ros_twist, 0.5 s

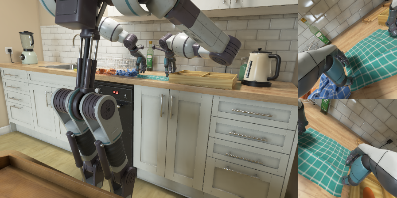R 666 -79 955, -1 -1 -100, 100 -1 -1, 51, tips 21 21 153, 30 92 155, 6 93 155. L 666 166 955, 0 1 -100, -100 0 0, 51, tips 22 -22 153, 30 -93 155, 6 -93 155. Base. Camera -654 -606 1128, 86 45 -25, 47 -88 3

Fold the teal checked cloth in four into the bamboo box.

right_twist: {linear: {x: 0.032, y: 0.002, z: 0.000}, angular: {x: 0.00, y: 0.01, z: 0.00}}
right_gripper: {position: 0.021}
right_thumb: {thumb_x: 0.000, thumb_y: 0.020, thumb_z: -0.001}
right_index: {index_x: 0.000, index_y: -0.021, index_z: 0.000}
right_middle: {middle_x: 0.000, middle_y: -0.019, middle_z: 0.000}
left_twist: {linear: {x: 0.027, y: -0.003, z: 0.001}, angular: {x: 0.00, y: 0.02, z: 0.00}}
left_gripper: {position: 0.020}
left_thumb: {thumb_x: -0.001, thumb_y: -0.020, thumb_z: 0.000}
left_index: {index_x: 0.000, index_y: 0.021, index_z: 0.000}
left_middle: {middle_x: 0.000, middle_y: 0.019, middle_z: 0.000}
cmd_vel: {linear: {x: 0.000, y: 0.000}, angular: {z: 0.000}}
